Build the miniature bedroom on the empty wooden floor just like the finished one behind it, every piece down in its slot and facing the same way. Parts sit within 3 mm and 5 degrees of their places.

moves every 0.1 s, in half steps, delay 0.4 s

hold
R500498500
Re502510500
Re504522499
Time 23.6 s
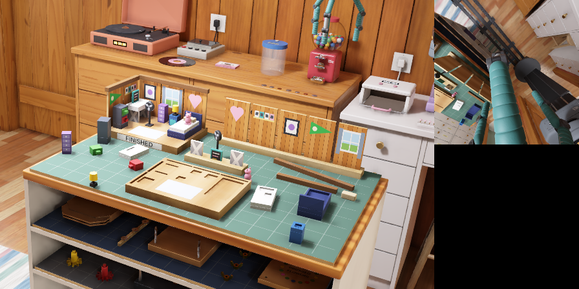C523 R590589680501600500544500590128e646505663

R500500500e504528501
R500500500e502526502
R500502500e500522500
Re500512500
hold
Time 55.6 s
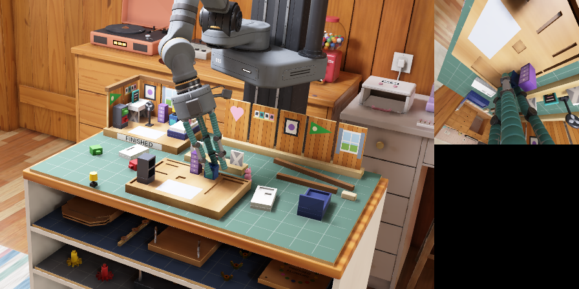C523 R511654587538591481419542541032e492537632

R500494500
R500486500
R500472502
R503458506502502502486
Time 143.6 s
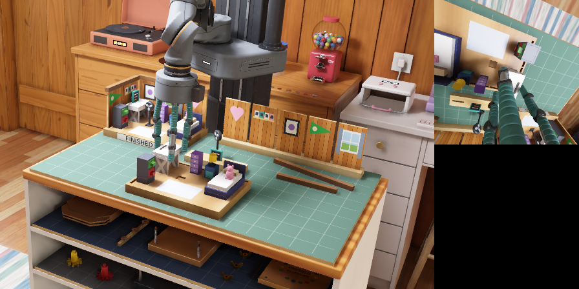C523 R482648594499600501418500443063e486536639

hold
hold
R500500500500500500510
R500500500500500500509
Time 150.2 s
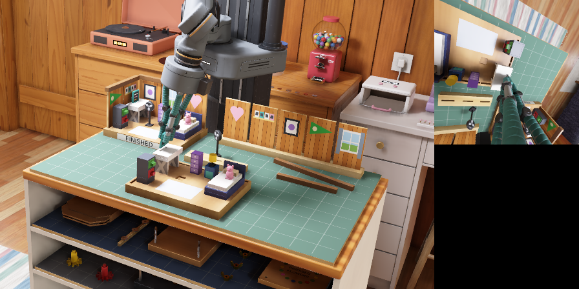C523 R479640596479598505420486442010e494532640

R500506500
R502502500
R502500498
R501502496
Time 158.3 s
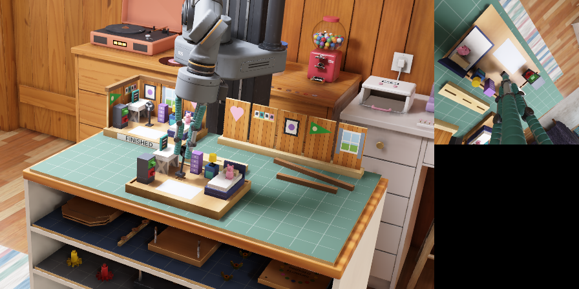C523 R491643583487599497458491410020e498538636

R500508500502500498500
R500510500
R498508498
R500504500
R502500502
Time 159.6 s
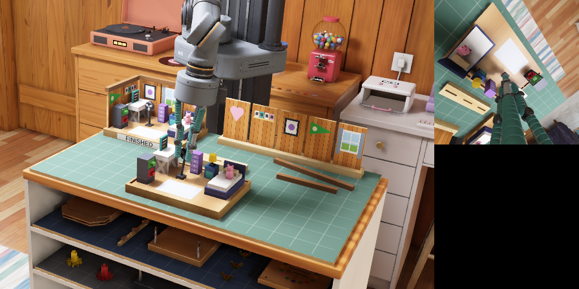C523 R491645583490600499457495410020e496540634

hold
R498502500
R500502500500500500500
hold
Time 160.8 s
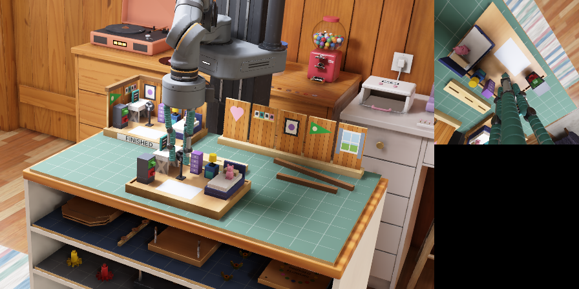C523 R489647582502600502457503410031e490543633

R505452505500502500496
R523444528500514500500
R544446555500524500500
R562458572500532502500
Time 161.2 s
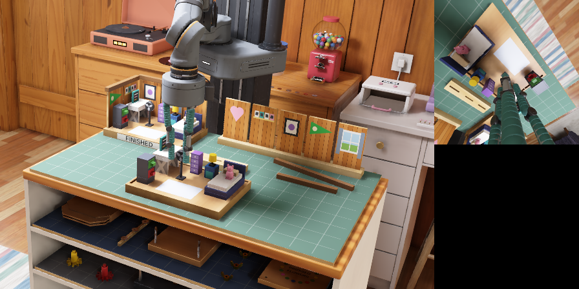C523 R489644582502600502457502410031e490541634

R569474581502536502500
R572486585502538500500
R570488585502538500500
R570486585502538500500e547460557
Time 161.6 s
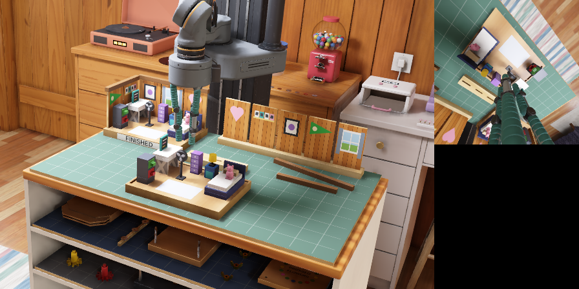C523 R495633590502600501446502416027e495529644

R570486583502538500500
R572488585502538500500
R570488585504538499500
R570486585504538499500
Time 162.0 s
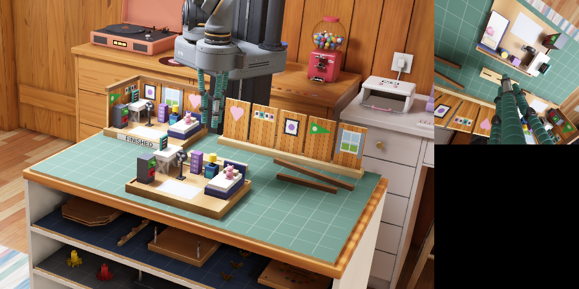C523 R511629608501600500425501434027e504518657

R570486583502538502500
R569490581502538502500
R564496576502536500500
R549504560502528500500
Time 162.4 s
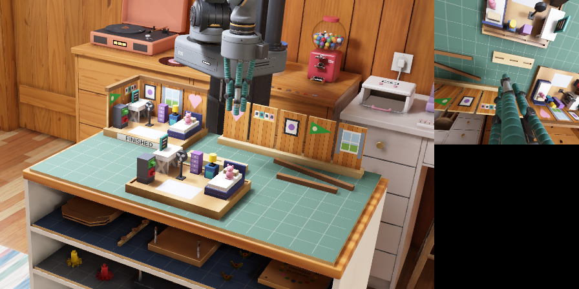C523 R526626627501600500409501459027e512512671

R536510542502520500500
R523516524502512500500
R512520512502506500500
hold
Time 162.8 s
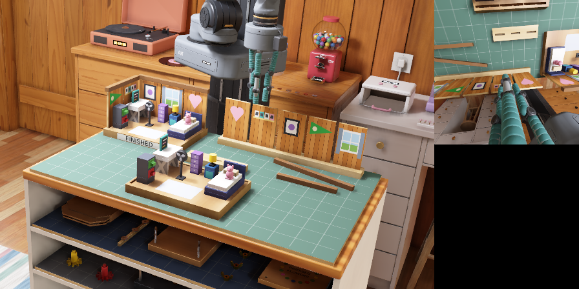C523 R540624644500600500401500484027e519510682

R500504502
hold
hold
hold
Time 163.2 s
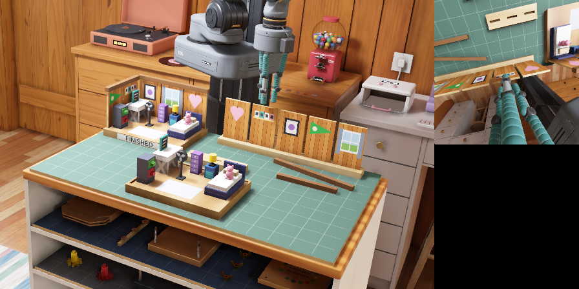C523 R544627648500600501400500492027e522510682

hold
hold
R500500498
hold
hold
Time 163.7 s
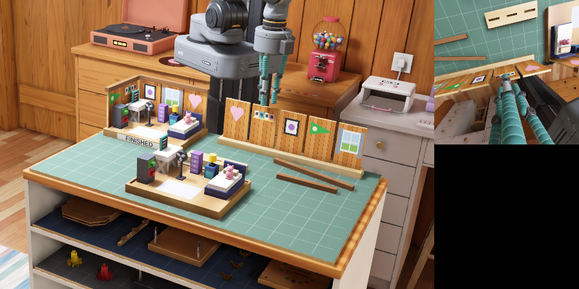C523 R544627649500600501400500492027e522510682

hold
R502508500498500500500
R502518498
R500530498
R500536498
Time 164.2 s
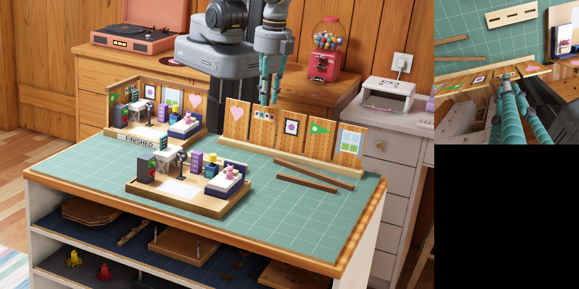C523 R544627648500600501400500492027e522510682

R500532500
R500522500500500500482
R500512502
R500506500
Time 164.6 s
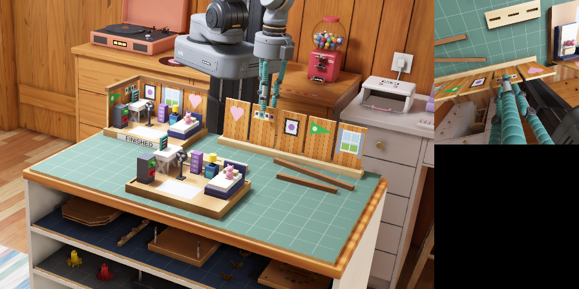C523 R544633648500600500400500492027e525511677

hold
hold
hold
R500500500500500500496
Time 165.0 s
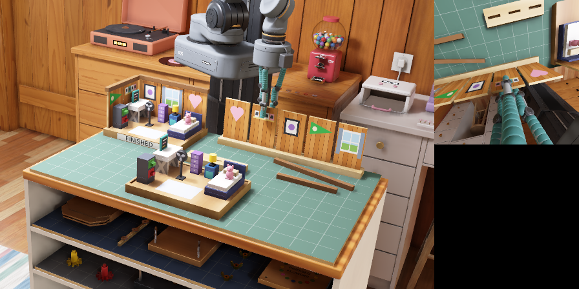C523 R545637648500600500400500492013e527513675

R500492500
R500484500
R500476500
R500470502
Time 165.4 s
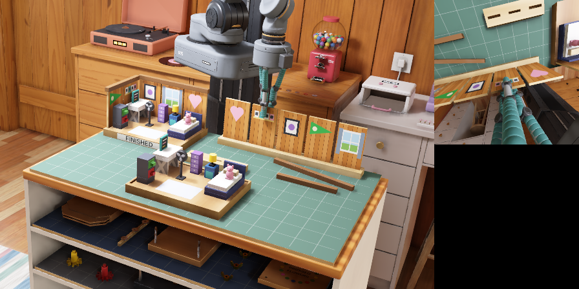C523 R544637648500600500400500492012e527513674

R500454500
R500436500
R498418502
R498404502
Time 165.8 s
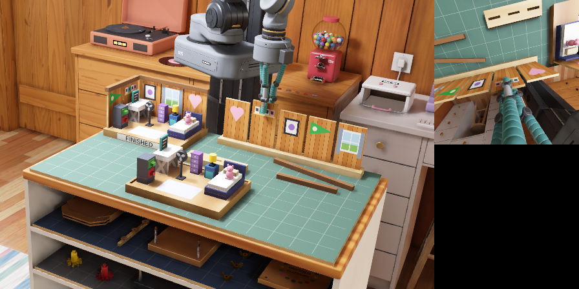C523 R545632648500600500400500492011e524511679

R498400500
R493404497500498500500
R466428482500482498500
R434456463499464496500
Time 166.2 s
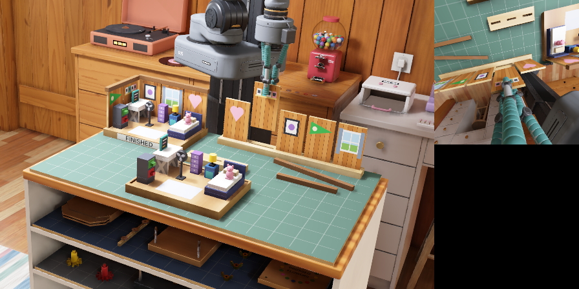C523 R544615648500600500400500492011e516508690

R414486450497454494500
R405506448497452494500
R407514447495450495500
R407514447493448495500
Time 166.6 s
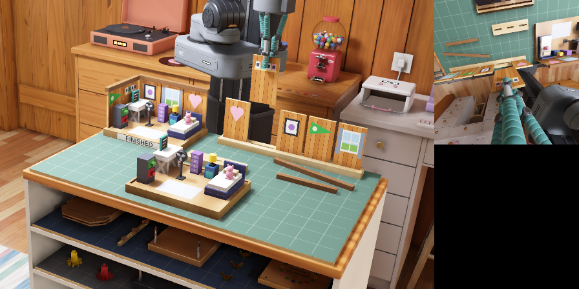C523 R538599644502600499402502479011e508508695

R407514447491448495500
R405514448491448495500
R407514447491450495500
R408514449489450496500
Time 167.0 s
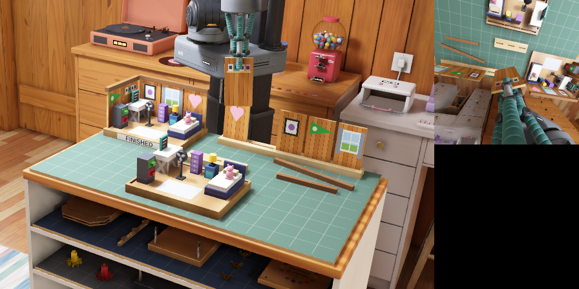C523 R518601633508600498417506444011e497508689

R405514448487448496500
R405514448487448496500
R407516447487450498500
R410518449487450498500
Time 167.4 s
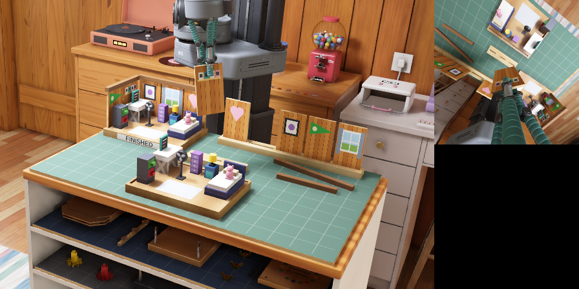C523 R497604622514599496444505417011e486510680

R414532452487454498500
R421550455487458498500
R439570466489468498500
R459580477492478499500
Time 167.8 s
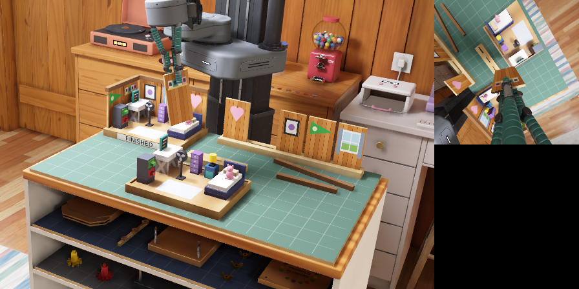C523 R477608610519598495479499402011e473516670

R481570487494488501500
R495554493
R500538498498498502500
R500526500
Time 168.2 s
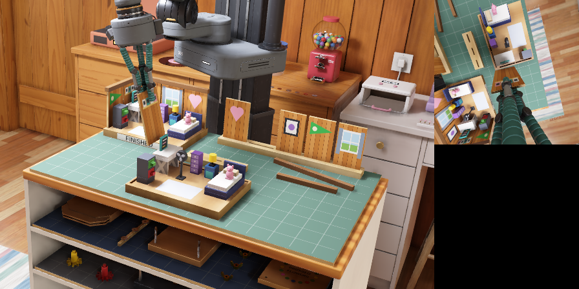C523 R463622603523597493503492400011e462525660

R500514500
hold
hold
hold
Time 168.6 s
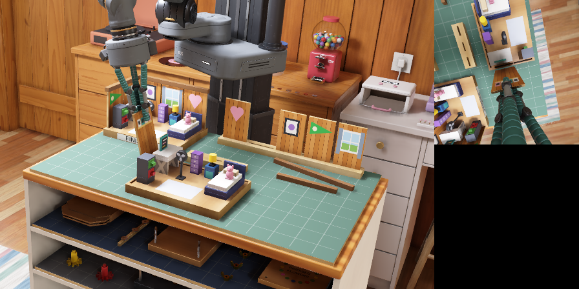C523 R462631602522597493506491401011e460528656

hold
R512502498500500498500
R521504494
R519506495500500498500
R511506496
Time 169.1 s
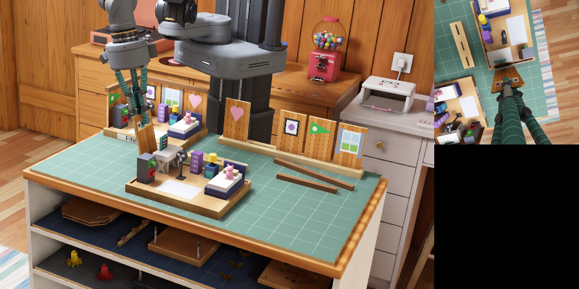C523 R462632602522597492506491401011e460528656

R506506497
R502504498
R500502498
R497500496
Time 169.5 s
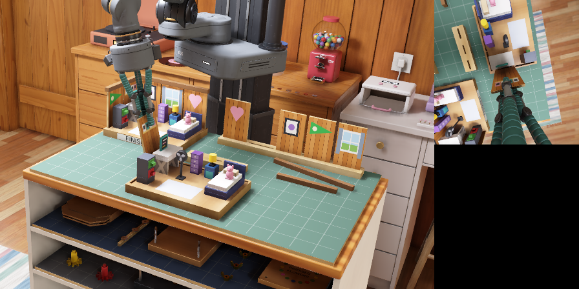C523 R466633601524597492506491401011e462529655

R498502500498500500500
R501502506496500503500
R501502506497500505500
R502502502501500504500
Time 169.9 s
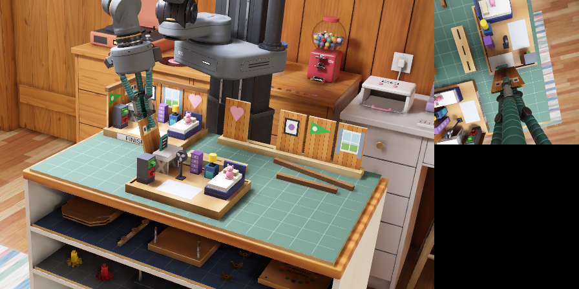C523 R466634601524597492506491401011e462529654

R509500496506500511500
R517498491509500519500
R524500488512500524500
R524502488512500522500
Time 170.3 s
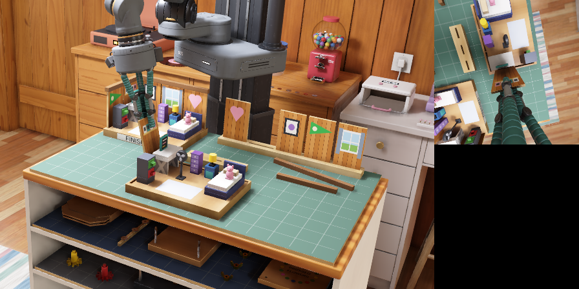C523 R466634602521597490506489401011e463528656

R519506491507500517500
R511508494504500511500
R506510497
R502510500
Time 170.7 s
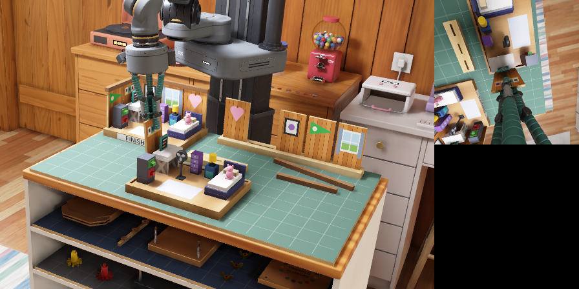C523 R470634599506600499507498400011e473529650

R500508500
hold
hold
R500500500500500500510
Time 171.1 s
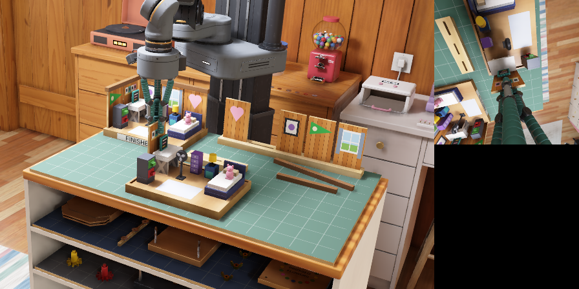C523 R472636598501600501507501400011e476530648

R500500500500500500509
hold
hold
hold
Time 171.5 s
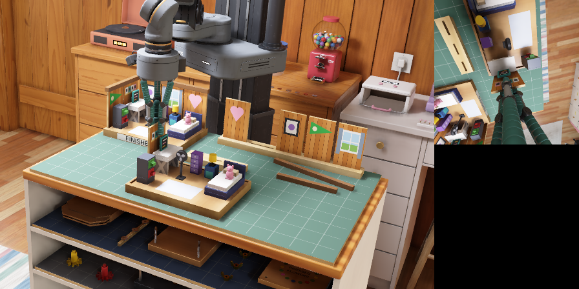C523 R472636599501600501507501400013e476530648

R500492500
R500480500
R500462500
R505448505500502500506
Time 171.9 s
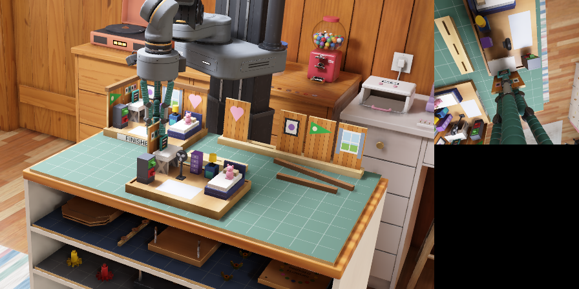C523 R472636599501600501507501400021e476530648

R528446530500508500500e523460537
R553452558500514500500
R570470575500518500500
R576488582502522500500
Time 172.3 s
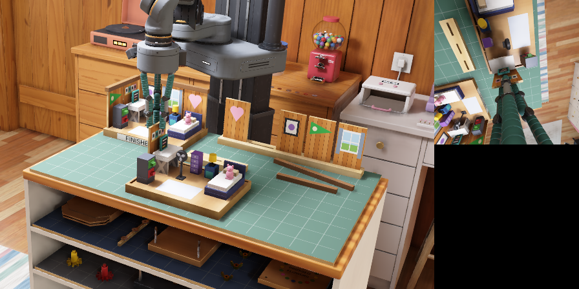C523 R472629599501600500507500400021e477527651

R576500584504522499500
R578502584502522500500
R580500583502522500500
R580500585502522500500
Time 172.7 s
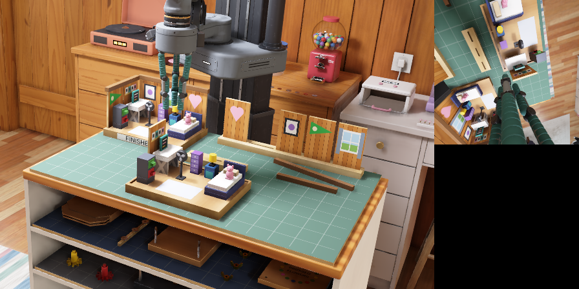C523 R486622613501600499494499400027e484516664

R576500584504522499500
R576502584504522499500
R576504582502520498500
R573506576502520498500
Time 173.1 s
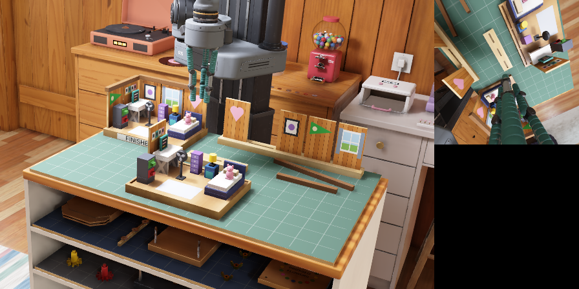C523 R502622631500600499477499403027e492511677

R558512563504516499500e513498516
R542518543504510499500e509500496
R523522524502506498500e510502488
R510520512502504498500e510502486
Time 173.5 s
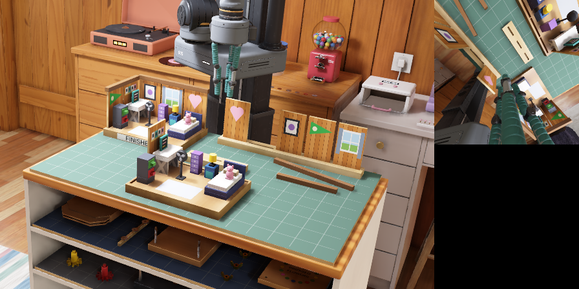C523 R518622649500600499462499407027e497508688

R505512505e504502489
Re499502494
hold
hold
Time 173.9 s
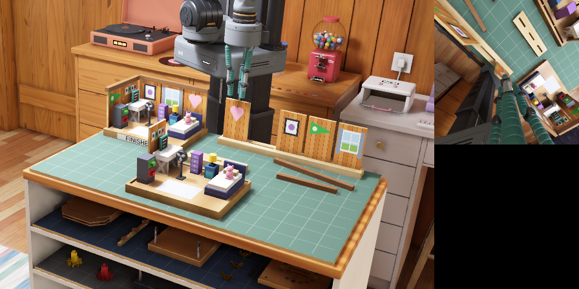C523 R525626656500600500457500410026e500509687

hold
hold
hold
hold
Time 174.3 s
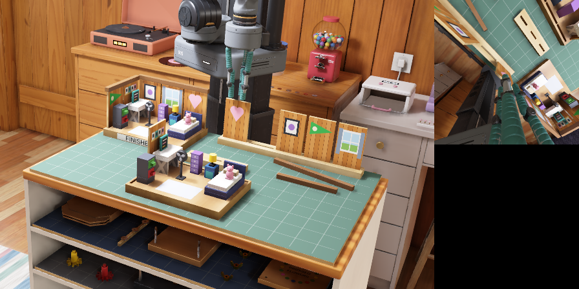C523 R525627656500600501457501410027e500509686

R500510500
R500520500500500502500
R500530500
R502536498e515512471
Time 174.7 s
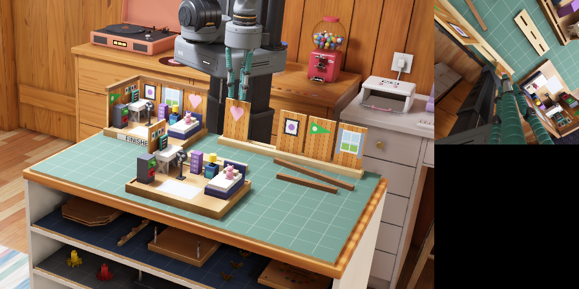C523 R525627656500600501457501410026e500509686

R500532500e510514474
R498524500500500498483e507510481
R500514500e502504489
Re499504496
